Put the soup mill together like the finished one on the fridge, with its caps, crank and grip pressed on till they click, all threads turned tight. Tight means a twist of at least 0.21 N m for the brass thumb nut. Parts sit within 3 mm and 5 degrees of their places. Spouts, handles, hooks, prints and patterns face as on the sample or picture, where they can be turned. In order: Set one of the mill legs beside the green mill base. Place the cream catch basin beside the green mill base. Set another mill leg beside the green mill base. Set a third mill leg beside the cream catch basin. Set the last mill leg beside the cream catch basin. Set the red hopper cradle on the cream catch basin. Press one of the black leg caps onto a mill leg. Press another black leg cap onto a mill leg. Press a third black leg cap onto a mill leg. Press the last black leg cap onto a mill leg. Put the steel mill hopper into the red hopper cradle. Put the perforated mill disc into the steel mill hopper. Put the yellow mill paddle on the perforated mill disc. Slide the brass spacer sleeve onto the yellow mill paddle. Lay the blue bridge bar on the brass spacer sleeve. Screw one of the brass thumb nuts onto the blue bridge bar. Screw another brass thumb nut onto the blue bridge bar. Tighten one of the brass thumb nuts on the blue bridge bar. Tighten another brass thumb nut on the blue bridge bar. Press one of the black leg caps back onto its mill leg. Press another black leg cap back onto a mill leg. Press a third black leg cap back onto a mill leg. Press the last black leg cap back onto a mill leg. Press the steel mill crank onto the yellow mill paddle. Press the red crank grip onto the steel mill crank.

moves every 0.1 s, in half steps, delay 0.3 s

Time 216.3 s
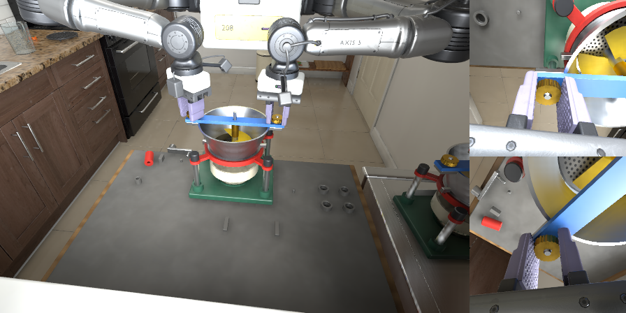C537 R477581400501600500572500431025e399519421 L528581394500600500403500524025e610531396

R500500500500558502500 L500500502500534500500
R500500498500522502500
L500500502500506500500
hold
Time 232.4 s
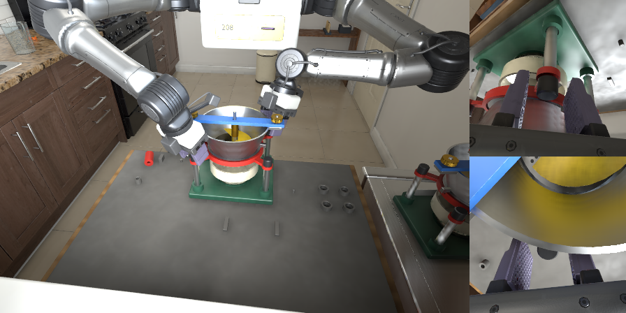C537 R479599383521594528580500440040e408525415 L526599412473594479562500422040e617549402

hold
hold
hold
hold
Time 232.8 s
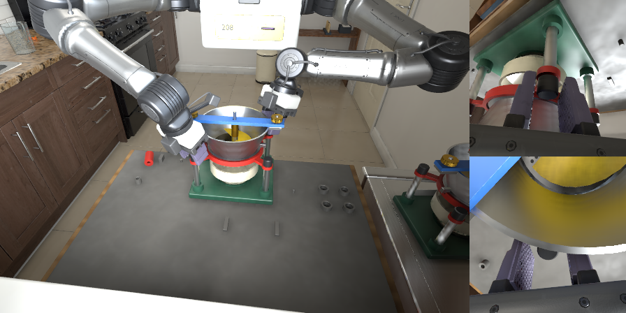C537 R479599383521594528580500440027e408525415 L526599412473594479562500422021e617549402

hold
hold
R500506500 L500508498
R502512502500500502500 L500514498
R502518504 L500520500
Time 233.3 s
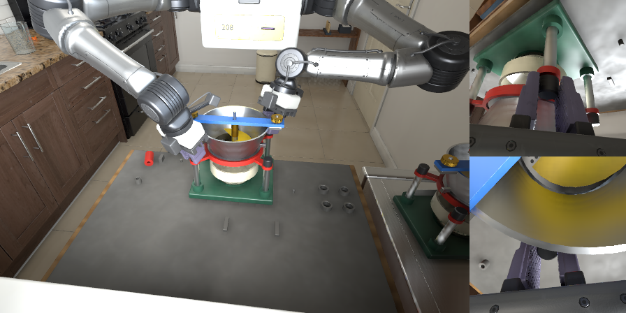C537 R479599383521594528580500440021e408525415 L526599412473594479562500422021e617549402

R501524506498500502500 L500524502500500498500
L500524502
R501522506
R501516506 L500518502
